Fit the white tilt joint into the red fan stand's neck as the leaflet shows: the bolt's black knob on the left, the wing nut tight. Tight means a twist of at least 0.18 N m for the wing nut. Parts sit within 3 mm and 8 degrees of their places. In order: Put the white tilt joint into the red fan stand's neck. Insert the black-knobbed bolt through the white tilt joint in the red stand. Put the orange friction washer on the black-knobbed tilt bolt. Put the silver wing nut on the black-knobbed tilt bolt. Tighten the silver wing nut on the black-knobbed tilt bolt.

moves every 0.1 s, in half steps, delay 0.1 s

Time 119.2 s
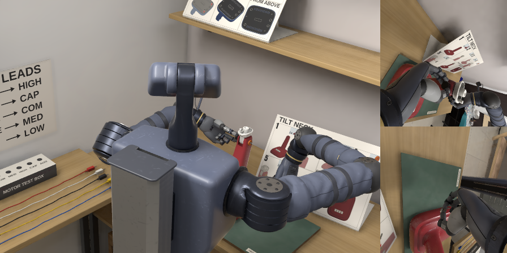C528 R582742600455574551494554416003t518534606i519559607m506544564r490542557l478541552e625677524 L551716640573499431451429449017t515469623i524437625m506437625r490457556l478458551e442719612

R484462528531492523500
R486464529531494523500
R486464529529494521500
R486464529529492521500
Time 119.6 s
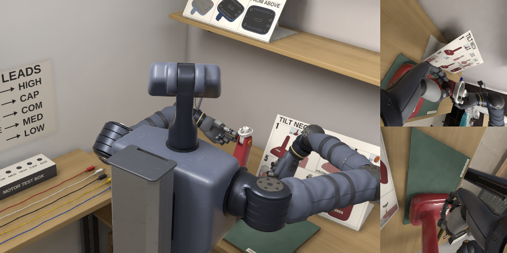C528 R578733607441552562488570430003t518534606i519559607m506544564r490542557l478541552e627680520 L551716640573500431451429449017t516469623i524437625m506437625r490457556l478458551e442719612

R485464531531492523500
R485464531531492523500
R485464531529492521500
R482468531526494519500
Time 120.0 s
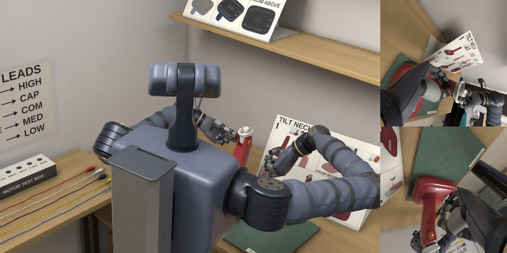C528 R574724614431527567479581446003t518534606i519559607m506544564r490542557l478541552e627685518 L551716640573500431451429449017t516469623i524437625m506437625r490457556l478458551e442719612

R480474530522496517500
R477482531516496513500
R476488530511498509500e487508523
R472494527e488498526
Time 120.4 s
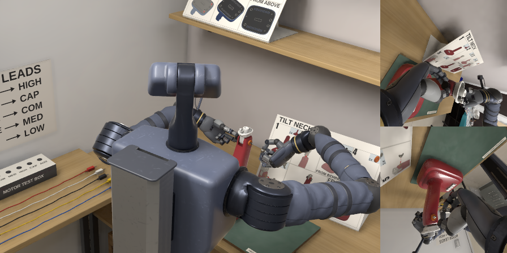C528 R570717621426507567471586458003t518534606i519559607m506544564r490542557l478541552e625690521 L551716640573500431451429449017t516469623i524437625m506437625r490457556l478458551e442719612

R475498524e487500523
R486500515e491500518
R494500506
hold
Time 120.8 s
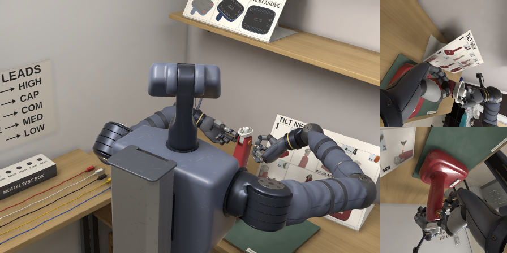C528 R565716626426504567469586460003t518534606i519559607m506544564r490542557l478541552e622690525 L551716640573499431451429449017t516469624i524437625m506437625r490457556l478458551e442719612

hold
hold
R499498502
R498498503502502501500
R496498507
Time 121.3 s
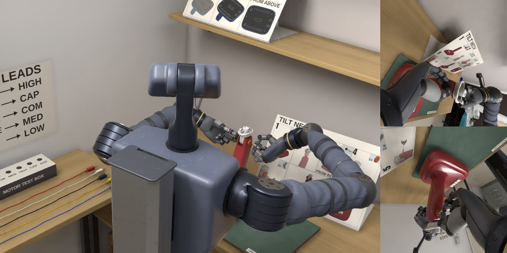C528 R564716626426504567469586460003t518534606i519559607m506544564r490542557l478541552e622690526 L551716640573500431451429449017t516469623i524437625m506437625r490457556l478458551e442719612

R494500506
R493500507
R493500507
R492500504
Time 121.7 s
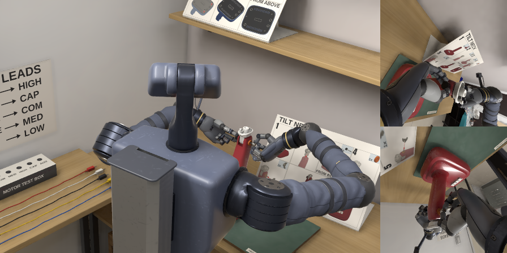C528 R563716628426503567468586461003t518534606i519559607m506544564r490542557l478541552e621690527 L551716640573500431451429449017t516469623i524437625m506437625r490457556l478458551e442719612

R494500506
hold
Ri500496498
hold
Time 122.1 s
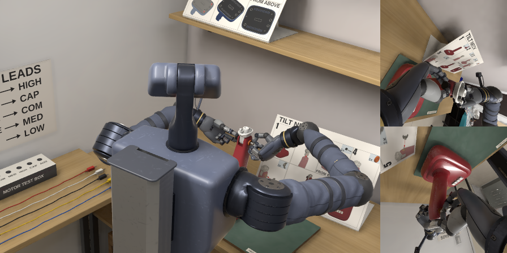C528 R562716629426503567468586461003t518534606i519559607m506544564r490542557l478541552e620691528 L551716640573500431451429449017t516469624i524437625m506437625r490457556l478458551e442719612

hold
R500498500493500507500 L500500500505500496500
R500498500482500517500 L500500500512500489500
R500500500469500530500 L500500500519500482500
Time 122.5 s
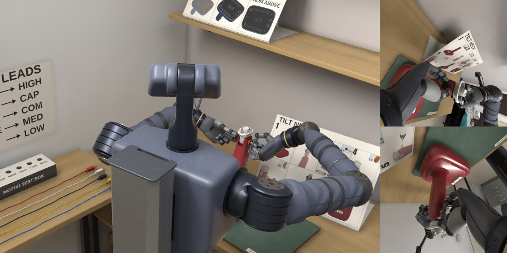C528 R562716629426503567465583457003t518534606i518559607m506544564r490542557l478541552e620691528 L551716640573500431450432447017t516469624i524437625m506437625r490457556l478458551e442720611

R499498502456502541500 L500500500525500476500
R501498503440504554500 L500500500535500465500t500482494
R501498503427504567500 L500500500542500458500
R502498504423502574500 L500500500546500456500
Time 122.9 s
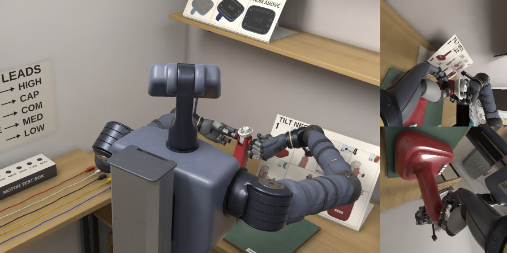C528 R562715629426504568441545433003t517534606i518559607m506544564r490542557l478541552e615694534 L551716640572500431437458434017t517469624i524437625m506437625r490457556l478458551e441726607

R502500504423502574500 L501500498546500456500
R502500504423504574500 L501500498546500456500
R503502502421506573500 L501500498547500454500
R503502502421504573500 L501502498547500454500
